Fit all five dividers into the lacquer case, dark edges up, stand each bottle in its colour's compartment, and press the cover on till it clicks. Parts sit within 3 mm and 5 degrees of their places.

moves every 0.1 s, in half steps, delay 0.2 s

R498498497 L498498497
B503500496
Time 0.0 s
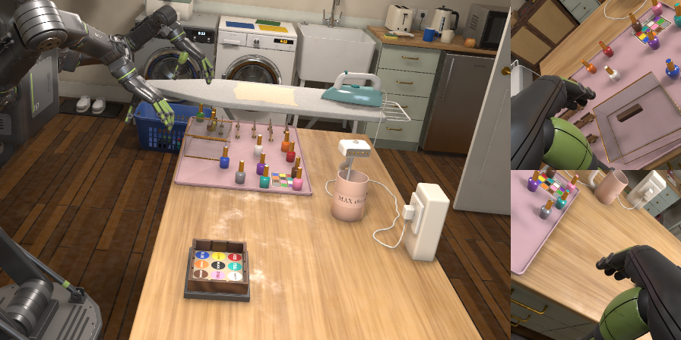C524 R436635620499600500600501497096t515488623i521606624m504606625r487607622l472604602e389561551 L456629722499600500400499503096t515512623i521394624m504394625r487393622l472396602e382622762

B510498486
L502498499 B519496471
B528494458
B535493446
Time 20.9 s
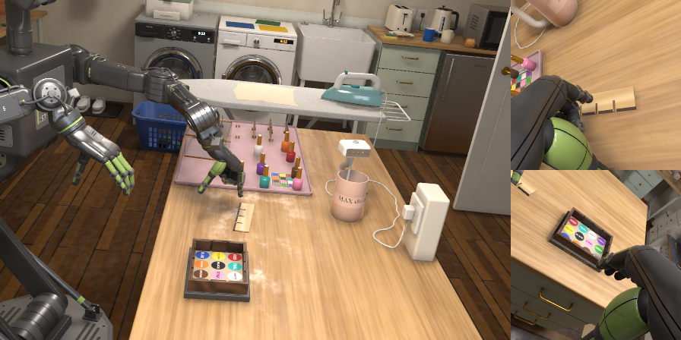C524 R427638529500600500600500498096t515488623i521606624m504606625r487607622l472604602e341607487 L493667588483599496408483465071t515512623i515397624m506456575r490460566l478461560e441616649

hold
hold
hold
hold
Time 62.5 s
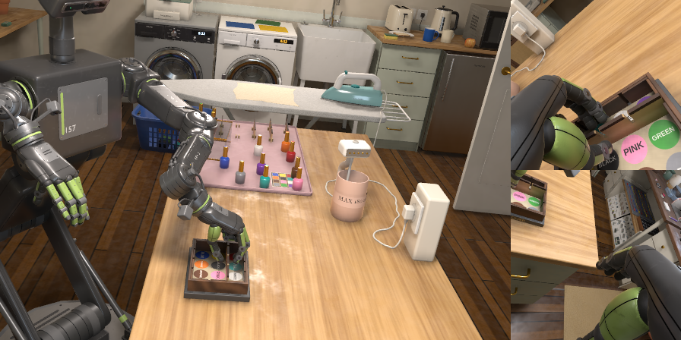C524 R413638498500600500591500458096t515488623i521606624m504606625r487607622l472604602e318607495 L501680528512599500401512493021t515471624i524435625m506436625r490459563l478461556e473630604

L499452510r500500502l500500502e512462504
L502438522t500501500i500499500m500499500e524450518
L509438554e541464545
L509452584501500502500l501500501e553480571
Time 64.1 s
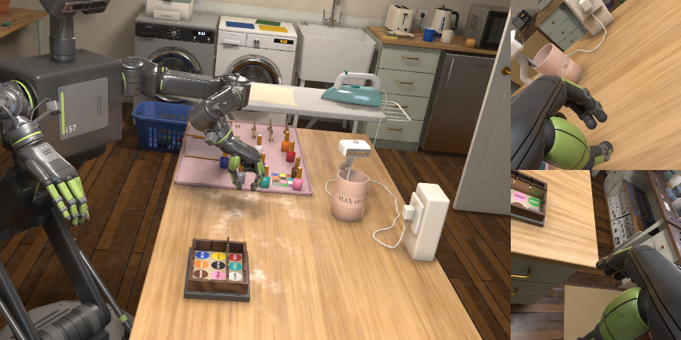C524 R414638498501600500591500458096t515488623i521606624m504606625r487607622l472604602e318608495 L510661594512599500401512494022t515472624i524434625m506435625r490459566l479461560e493618672

L515500607
L514500606
L514498606499502503500
L514498606
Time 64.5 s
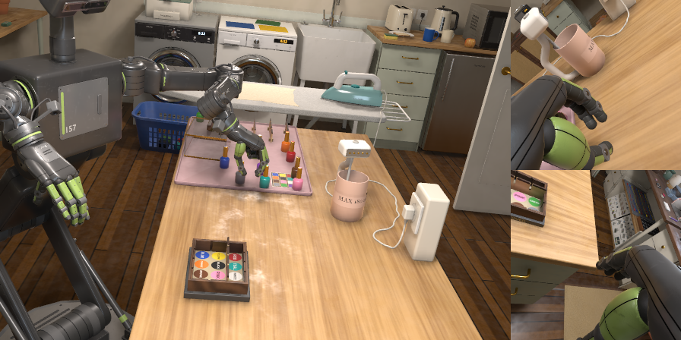C524 R414638498501600500591500458096t515488623i521606624m504606625r487607622l472604602e318607495 L513661621511599500401511494022t515472624i524434625m506435625r490459566l479461560e483617697

L514498606
L514498606
L514500606
L514500606
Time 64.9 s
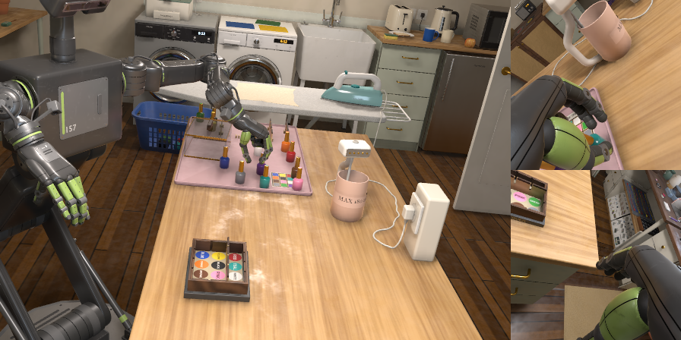C524 R414638498500600500591500458096t515488623i521606624m504606625r487607622l472604602e318607495 L516661644510600500401510495022t515472624i524434625m506435625r490459566l479461560e466614718

L514498606
L514498606
L515498604e417492534
L515500604500502500500
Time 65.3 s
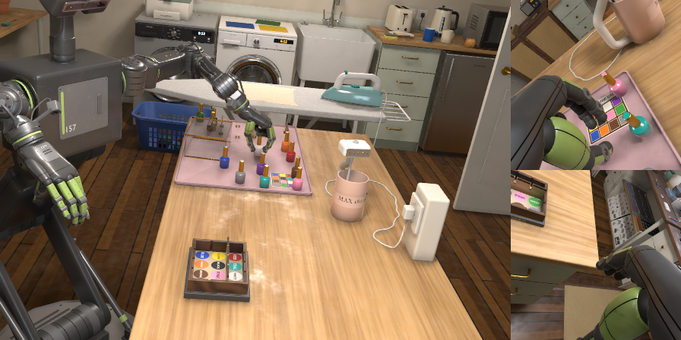C524 R413638498501600500591500458096t515488623i521606624m504606625r487607622l472604602e318607495 L519661668510600500401510495022t515472624i524434625m506435625r490459566l479461560e445611730

L515500604
L515500604
L514498603e453494509
L515498604e461496506
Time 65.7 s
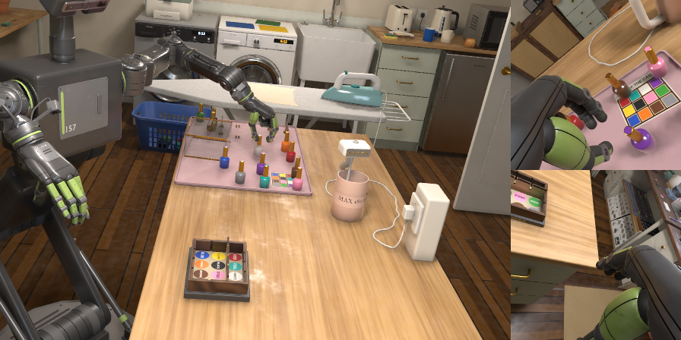C524 R413638499501600500591500458096t515488623i521606624m504606625r487607622l472604602e318607495 L522661689509600500400509496022t515472624i524434625m506435625r490459566l479461560e430608734

L515498604500500500500e472500504
L515500604
L515500604
L514500603
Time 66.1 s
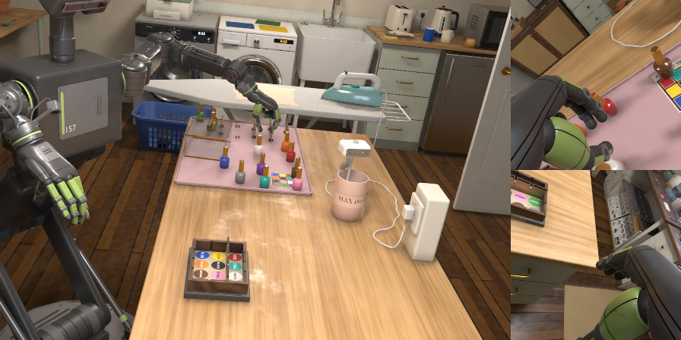C524 R413638499501600500591499458096t515488623i521606624m504606625r487607622l472604602e318607495 L525661715509600499400509496022t515472624i524434625m506435625r490459566l479461560e424608735

L515500604503502501500
L517502603e516522499
L516506602e525528498
L514510603
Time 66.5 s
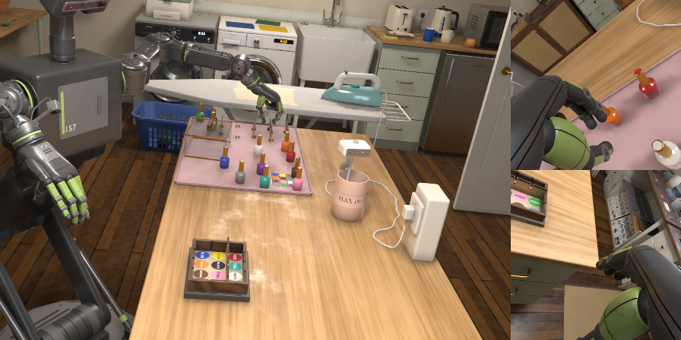C524 R413638499501600500591500458096t515488623i521606624m504606625r487607622l472604602e318607495 L528662739508600499400508497022t515472624i524434625m506435625r490459566l479461560e425610735

L513516601
L514524598
L513536587
L510544567503500501500
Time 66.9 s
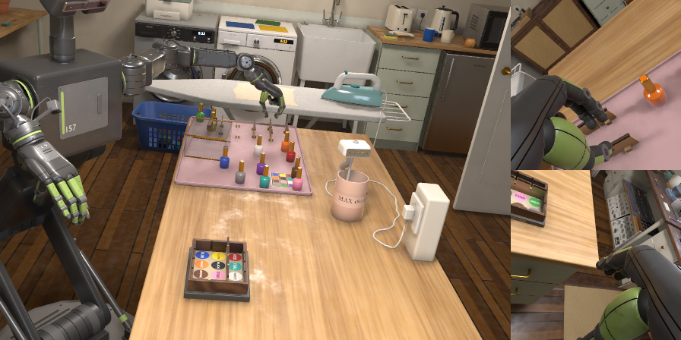C524 R413638499501600500591499458096t515488623i521606624m504606625r487607622l472604602e318607495 L531665758508600499400508498022t515472624i524434625m506435625r490459566l479461560e435616733

L506540539
L503528515
L499512503
L497502499
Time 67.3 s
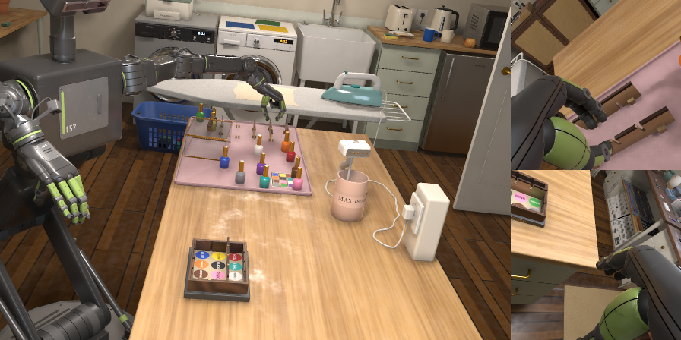C524 R414638499500600500591500458096t515488623i521606624m504606625r487607622l472604602e318608495 L533675771508600499400508498022t515472624i524434625m506435625r490459566l479461560e445620730

hold
hold
hold
hold
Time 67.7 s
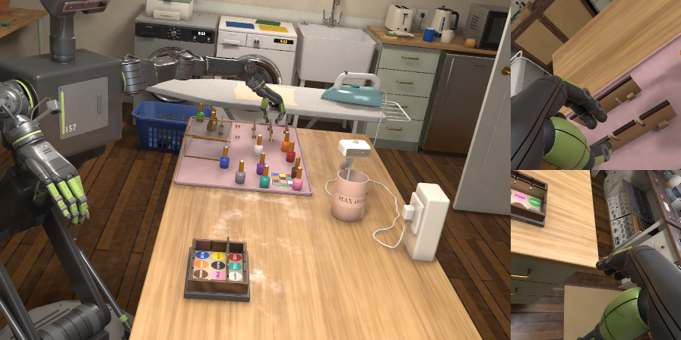C524 R413638499500600500591500458096t515488623i521606624m504606625r487607622l472604602e318607495 L532676771508600500400508498022t515472624i524434625m506435625r490459566l479461560e445620730

L500496496
L500496493
hold
hold
L501500497
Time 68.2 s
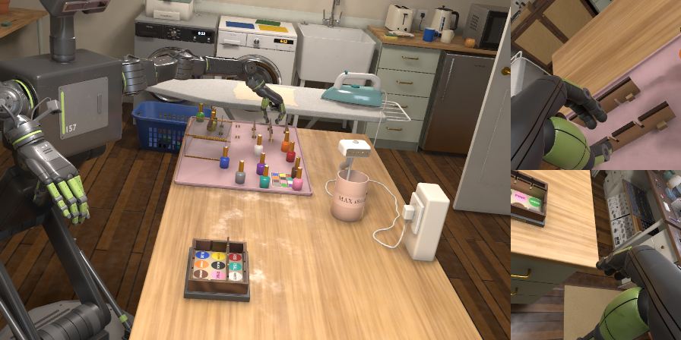C524 R413638499500600500591500458096t515488623i521606624m504606625r487607622l472604602e318607495 L532676771508600500400508498022t515472624i524434625m506435625r490459566l479461560e444620730

L501510494500502500500
L503518493i500501500
L502522496500502500500t500495499i499503499m500503499l500500499
L499522498t500497500i500503500m500502500l500501500
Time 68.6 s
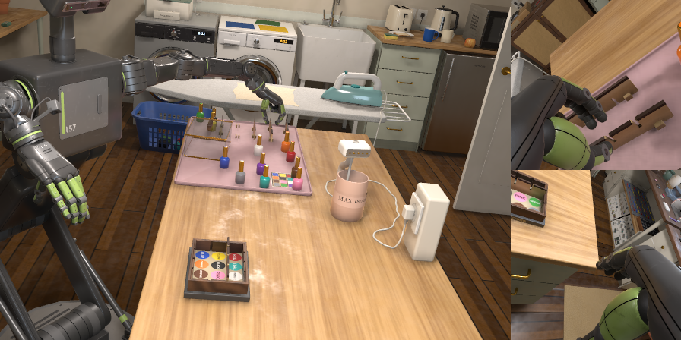C524 R413638499501600500591500458096t515488623i521606624m504606625r487607622l472604602e318607495 L533679770508600500400508499022t515472624i524435625m506435625r490459566l479461560e445621730

L499512498t500496499m500502499l500500499
Lt500494499i500503500m500503499r500500498l500500498
Lt500499500i500501500m500501500r500501500l500499500
Lt500497499i499502499m500502499r500500499l500500499
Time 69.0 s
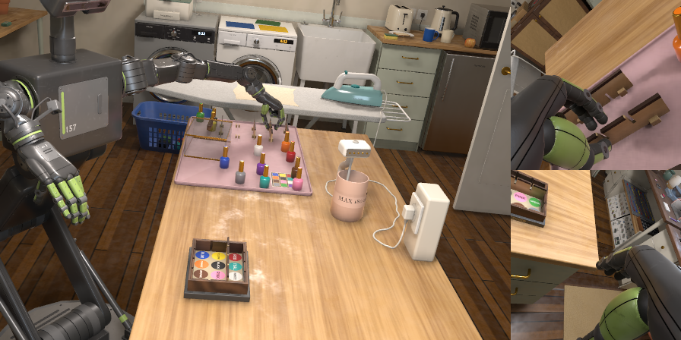C524 R413638499500600500591500458096t515488623i521606624m504606625r487607622l472604602e318607495 L533682770508600500400508499013t515466623i524438625m506438624r490459565l479461558e446622729

Lt500500501i500504500m500503501r500500501l500500501
Lt500499501
Lm500503501
Lt500497500i500504500m500505500
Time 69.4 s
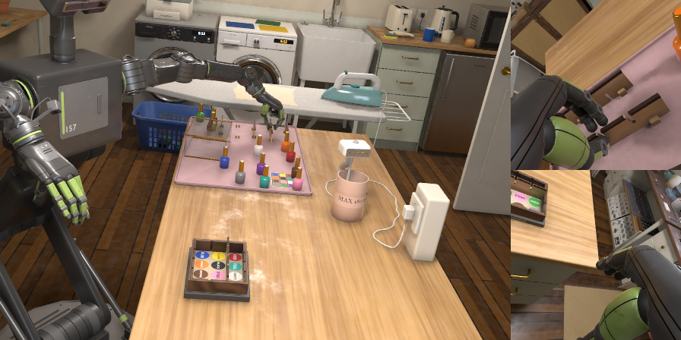C524 R413638499501600500591500458096t515488623i521606624m504606625r487607622l472604602e318607495 L533682770508600500400508499010t515466624i524441625m506441625r490460565l479461559e446622729

Lt500496500i500505500m500505500
Lt500496500m500505500
Lt500496500i500505500m500505500
Lt500498499i500501499m500501499
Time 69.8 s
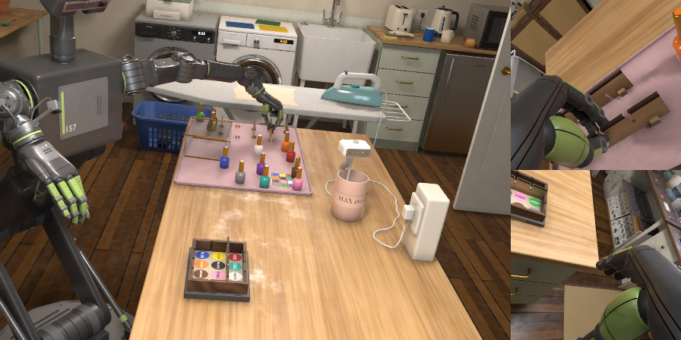C524 R413638499501600500591500458096t515488623i521606624m504606625r487607622l472604602e318607495 L533682770508600500400508499002t515463624i524446626m506446625r490460566l479461559e446622729

Lt500494497i499503498m500502498r500500499l500500499
Lt501489496i498504498m500503497r500500497l501500497
hold
L500496496m499504498r500500497
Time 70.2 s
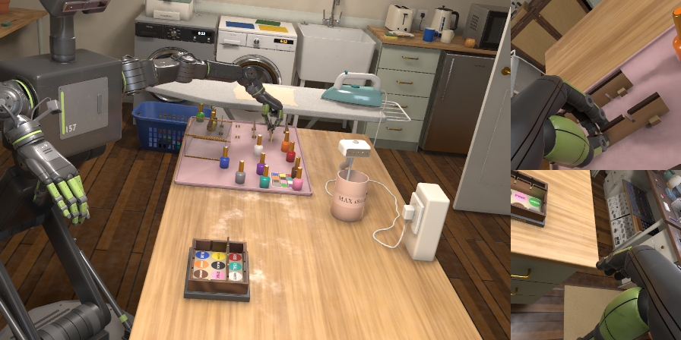C524 R414638499500600500591500458096t515488623i521606624m504606625r487607622l472604602e318607495 L533682770508600500400508499000t515462624i524447625m507447625r490460565l479461558e446622729

L500492496i499505498r500500497l500500498
L499486498l500500498
L499478498r500500497l500500498
L499472498r500500497l500499498
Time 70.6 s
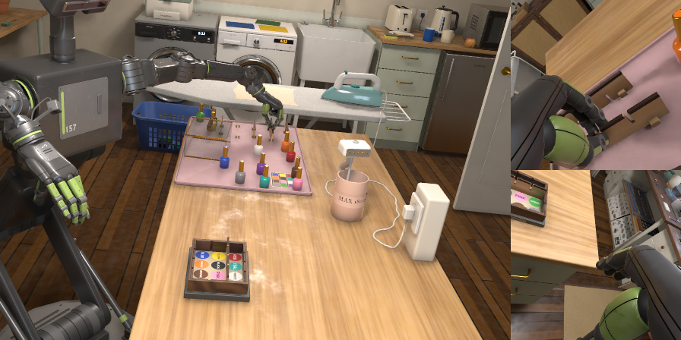C524 R413638499500600500591500458096t515488623i521606624m504606625r487607622l472604602e318607495 L533680770508600500400508499000t515461624i523447625m506446625r490460561l479460555e445622729

L499472498
L499476498r500499498l500499498
L501484497
hold
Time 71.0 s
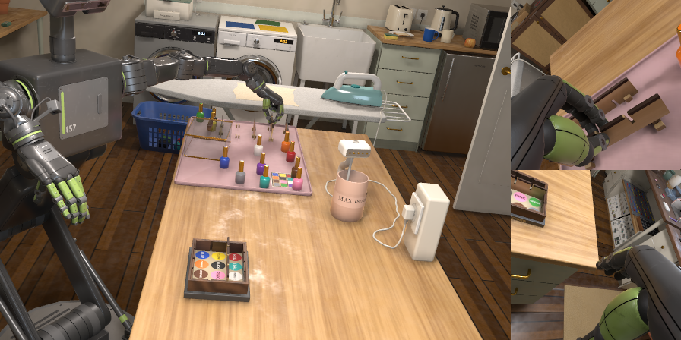C524 R413638499501600500591500458096t515488623i521606624m504606625r487607622l472604602e318607495 L533675770508600500400508499000t515461624i523447625m506446625r491459558l479459553e444620730

Lr499499499l500499499
L499498498
L499496498
L500484496r500499499
L499470491
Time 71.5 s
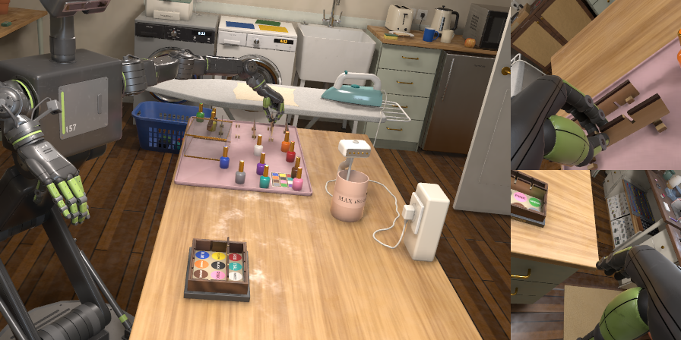C524 R413638499500600500591500458096t515488623i521606624m504606625r487607622l472604602e318607495 L533674770508600500400508499000t515461624i523447625m506446625r490458557l478458552e444620730

L495454474
L491438456
L487438432
L486450412
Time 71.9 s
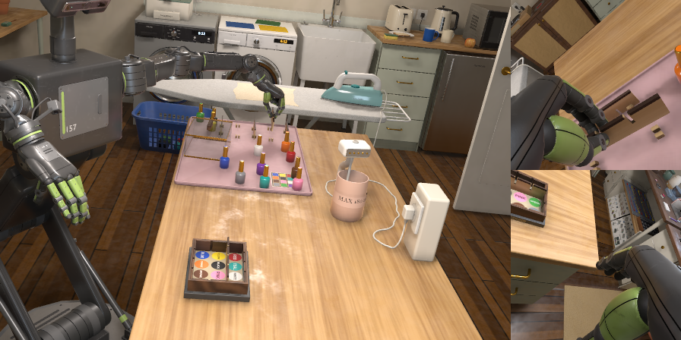C524 R414638499500600500591500458096t515488623i521606624m504606625r487607622l472604602e318607495 L532665765508600500400508499000t515461624i523447625m506446625r490458556l478458551e438616732

L484464401
L483476397499500498500
L484484394
L484490391
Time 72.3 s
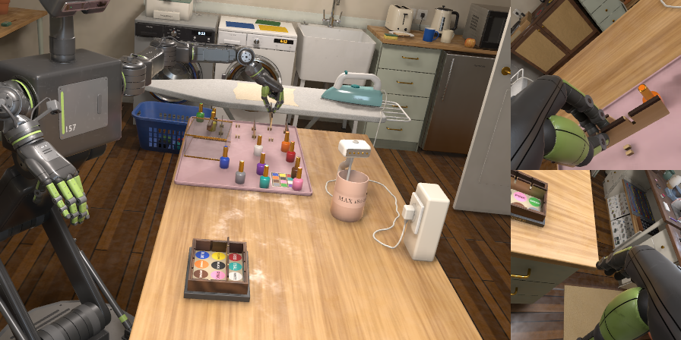C524 R413638499500600500591500458096t515488623i521606624m504606625r487607622l472604602e318607495 L529657745509600501400509499000t515461624i523447625m506446625r490458556l478458551e426611735

L484494391e484486501
L484498394
L484498394498498501500
L484498394
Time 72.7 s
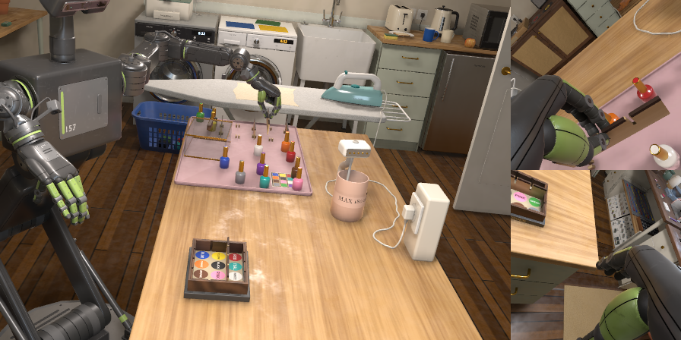C524 R413638499500600500591500458096t515488623i521606624m504606625r487607622l472604602e318607495 L525656721509600501400509499000t515461624i523447625m506446625r490458556l478458551e422607735

L484498394
L482500395e527508497
L482500395
L483498397500500500500
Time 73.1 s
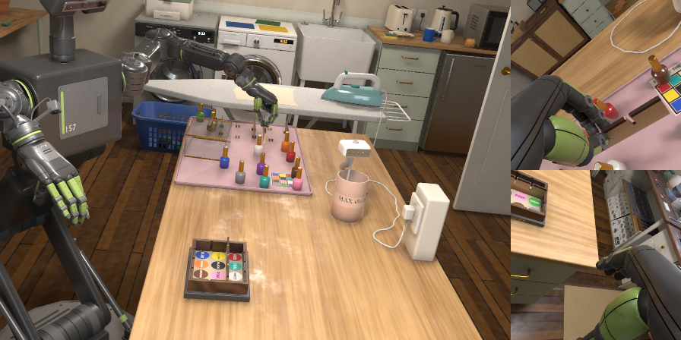C524 R413638499500600500591500458096t515488623i521606624m504606625r487607622l472604602e318607495 L522656698509600500400509498000t515461624i523447625m506446625r490458556l478458551e426606735

L482500395
L482500395t500491497m500504499r500499499
L483498397
L482498395500498500500
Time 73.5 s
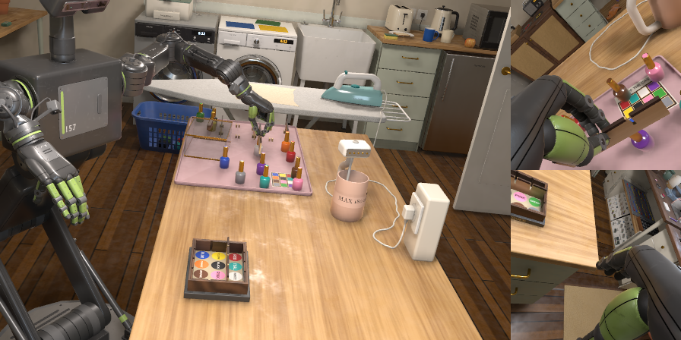C524 R413638498500600500591500458096t515488623i521606624m504606625r487607622l472604602e318607495 L518656675509600501400509498000t515461624i523447625m506446625r490457556l478458551e438607732

L482500395
L482500395500500500500
L481498398
L481498398
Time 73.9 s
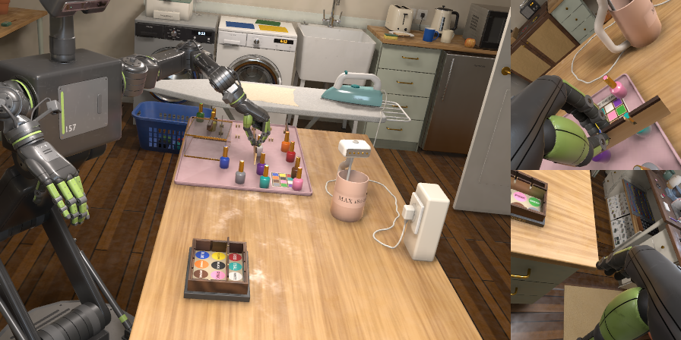C524 R414638498500600500591500458096t515488623i521606624m504606625r487607622l472604602e318607495 L514656649510600501401510497000t515461624i523447625m506446625r490457556l478458551e458612723

L480500396
L480500396e587520399
L481498398e576514393
L481498398501500497500e566514386
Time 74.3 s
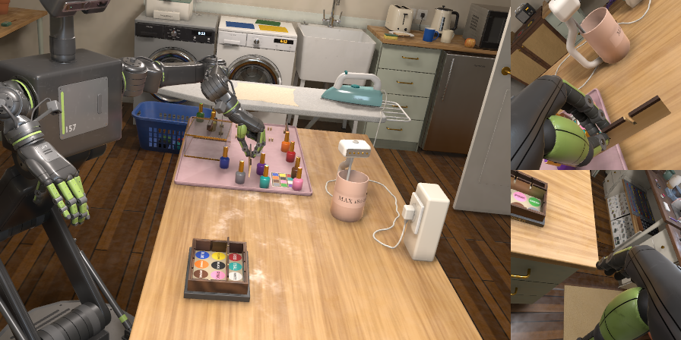C524 R414638498500600500591500458096t515488623i521606624m504606625r487607622l472604602e318607495 L510656626510600501401510497000t515461624i523447625m506446625r490457556l478458551e478618704

L480500399e555512383
L479498397e545508385
L477498398e534488387
L477498398e524462387
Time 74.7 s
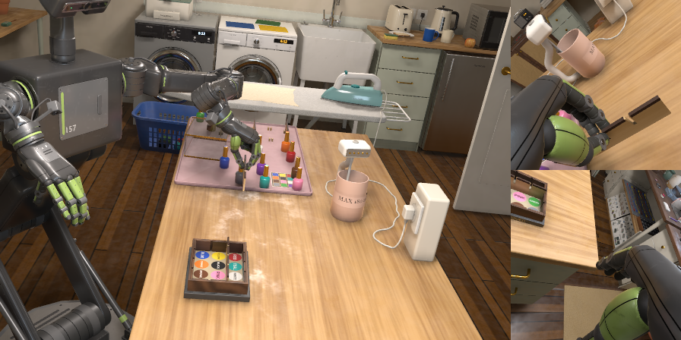C524 R414638498500600500591500458096t515488623i521606624m504606625r487607622l472604602e318608495 L506656603511599501401511497000t515461624i523447625m506446625r490457556l478458551e491620679

Re500500500 L478498400500498500500e514450389
L478498400e504446392
L478496400e494442395
L478498400e483446392
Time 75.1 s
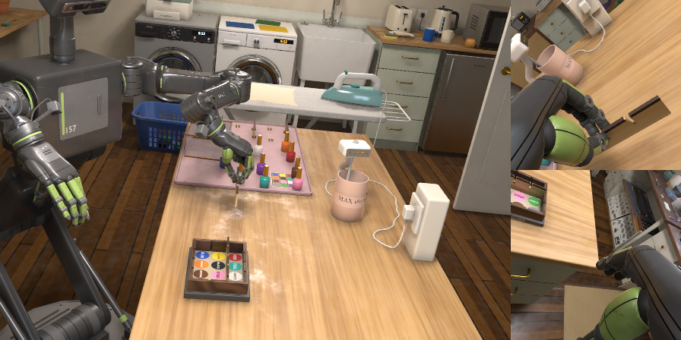C524 R414638498500600500591500458096t515488623i521606624m504606625r487607622l472604602e318607495 L501656580511599501401511496000t515461624i523447625m506446625r490457556l478458551e494610654

L479498402499500498500e476466396
L479500402e471488400
L479504402
L479508402
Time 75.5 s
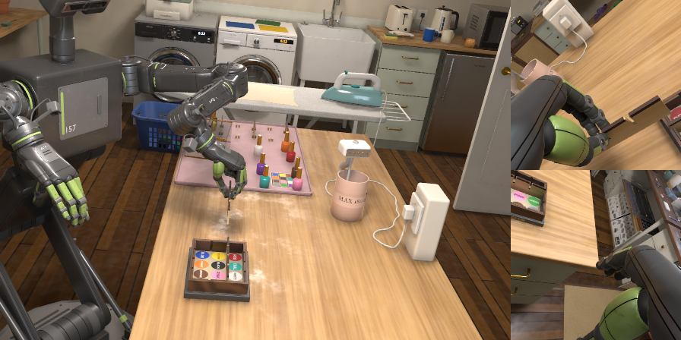C524 R413639498500600500591500458096t515488623i521606624m504606625r487607622l472604602e318608495 L497657557511599502401511496000t515461624i523447625m506446625r490457556l478458551e489603631

L479514402
L479522404
L482532417499500498500
L486540435e453554435
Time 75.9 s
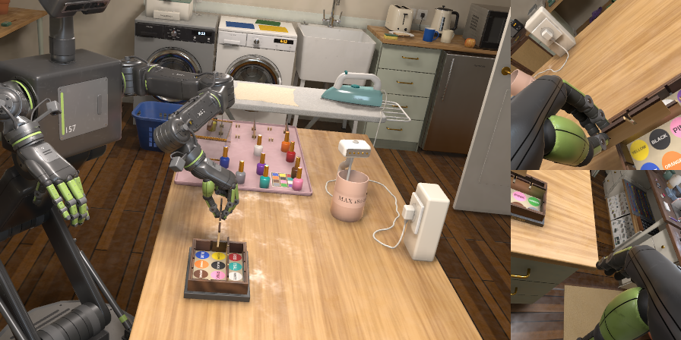C524 R413639498500600500591500458096t515488623i521606624m504606625r487607622l472604602e318607495 L492661535511599502401511496000t515461624i523447625m506446625r490457556l478458551e480607610

L492538462497500499500
L499530487
L501516502
hold
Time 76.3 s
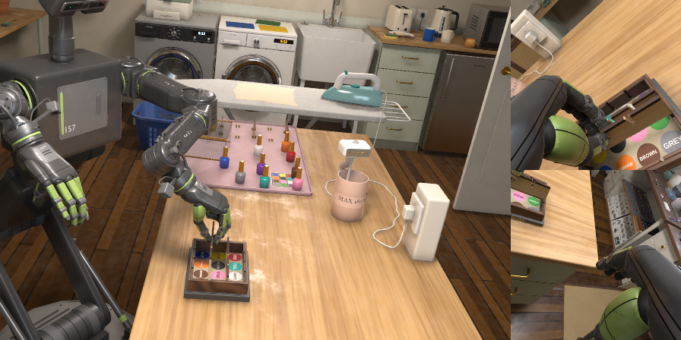C524 R414639498500600500591500458096t515488623i521606624m504606625r487607622l472604602e318607495 L491669527511599502401511495000t515461624i523447625m506446625r490457556l478458551e473615601

Lt500491497m500505497
hold
hold
hold
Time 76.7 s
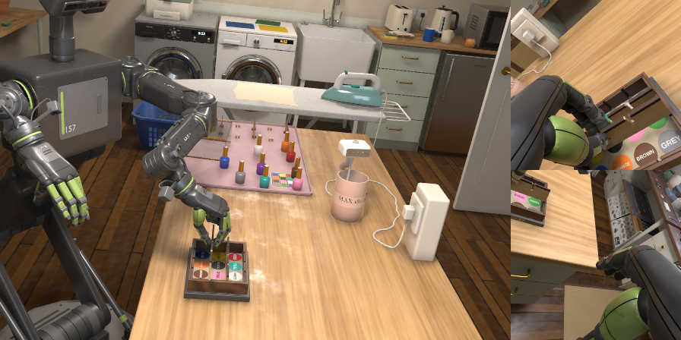C524 R413638498500600500591500458096t515488623i521606624m504606625r487607622l472604602e318607495 L491669527512599501401512495000t515461624i523447625m506447625r490457556l478458551e473616602

L500498504
L500498507
L500496507
hold
hold
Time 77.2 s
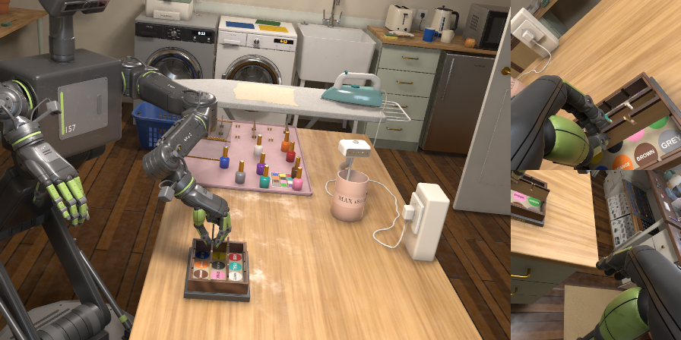C524 R413639498500600500591500458096t515488623i521606624m504606625r487607622l472604602e318607495 L491669528512599501401512495000t515461624i523447625m506447625r490457556l478458551e473616602

L499498503
L501498502504498502500
L500496500507498503500
L498496501506500501500
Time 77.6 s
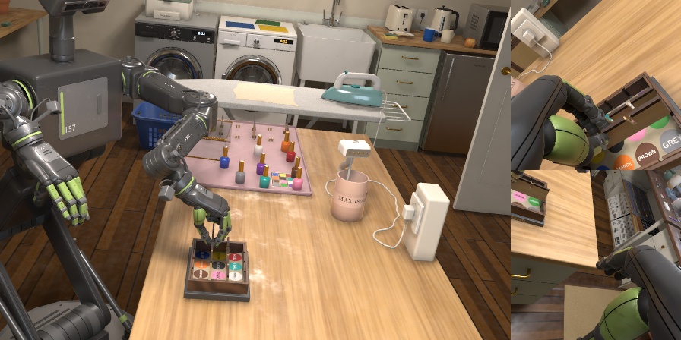C524 R414638498500600500591500458096t515488623i521606624m504606625r487607622l472604602e318607495 L491669528510599503401511495000t515461624i523447625m506447625r490457556l478458551e473616602

hold
hold
L501504502498500501500
L501512502
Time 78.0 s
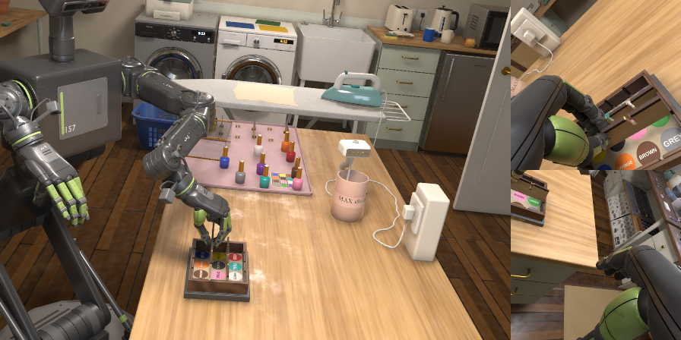C524 R413638498500600500591500458096t515488623i521606624m504606625r487607622l472604602e318607495 L491669528510599505401510495000t515461624i523447625m506447625r490457556l478458551e472615601

L501510502
L500502500
L499498498
L500500500
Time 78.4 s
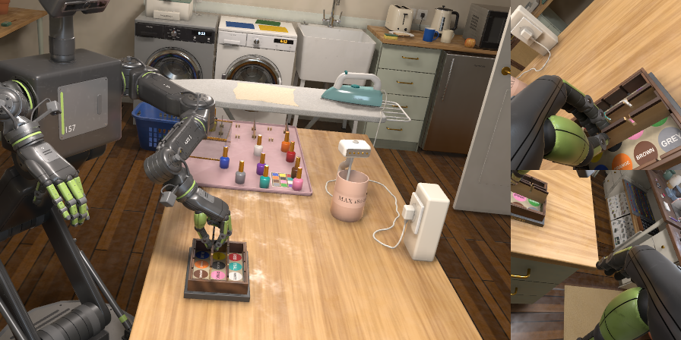C524 R414639498500600500591500458096t515488623i521606624m504606625r487607622l472604602e318607495 L491671527510599505401510495000t515461624i523447625m506447625r490457556l478458551e471617600

L499508503496500500500
L499514506493500500500
L500508504
hold
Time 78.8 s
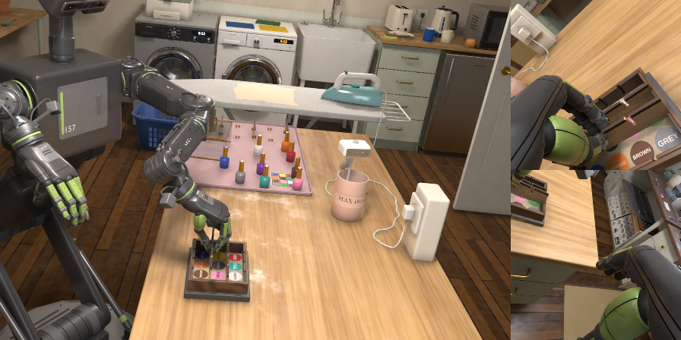C524 R413638498501600500591500458096t515488623i521606624m504606625r487607622l472604602e318607495 L491673527510600502401510495000t515461624i523447625m506447625r490457556l478458551e472618601

hold
hold
L498508504
L499518506
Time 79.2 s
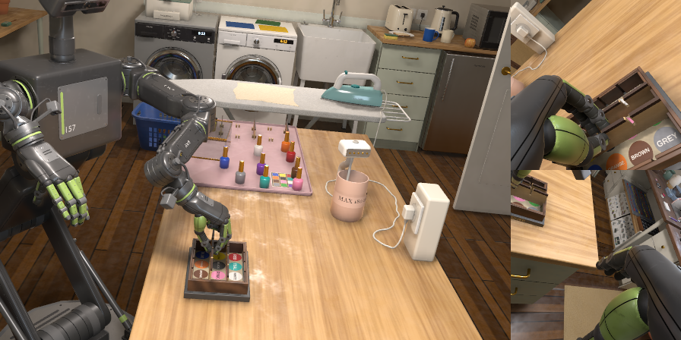C524 R413638498500600500591500458096t515488623i521606624m504606625r487607622l472604602e318607495 L491673527510600502401510495000t515461624i523447625m506447625r490457556l478458551e472618601

L502524506498500501500e500528504
L502520506t500493498i500503499m500503499e500530504
Lt500498500i500501500m500501500
L502504506t500501500i500499500m500499500
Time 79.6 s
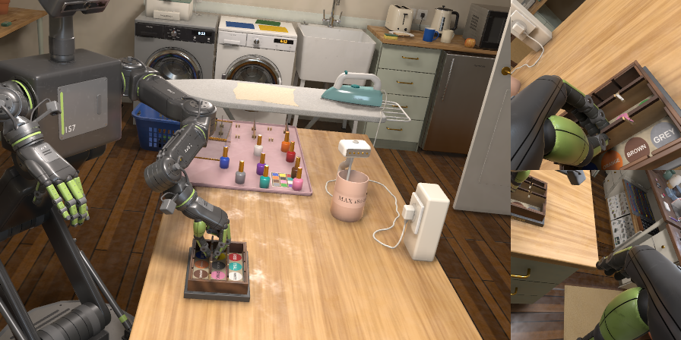C524 R413639498500600500591500458096t515488623i521606624m504606625r487607622l472604602e318607495 L491678527509600501401509495000t515461624i523447625m506447625r490457556l478458551e472623602

Lt500503500i500497500m500497500
L500502504t500505500i500495500m500494500
Lt500509500i500490500m500490500r500502504l501502502
L499496503499500498500t500509500l501502503
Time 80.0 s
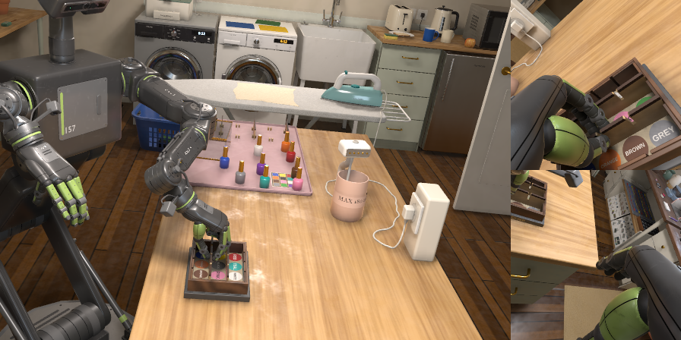C524 R414639498500600500591500458096t515488623i521606624m504606625r487607622l472604602e318607495 L491679528509600501401509495006t515465624i524444625m507444625r490457556l478458551e473623602

Lt500504500r500502507l501502506
Ll500501505
L499498503m500498501
L499496503m500498501r500500502l500500502
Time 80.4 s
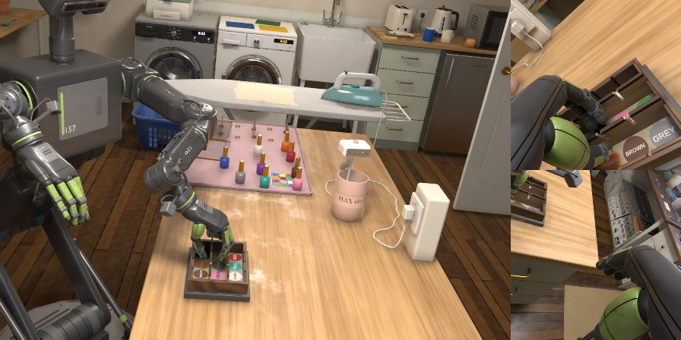C524 R413638498501600500591500458096t515488623i521606624m504606625r487607622l472604602e318607495 L491678528510599501401510495020t515472624i524436625m507437624r490459562l479461557e473623602

L499486503r500500502l500500502
L502472506
L503456519r500500502
L507446536i500499500
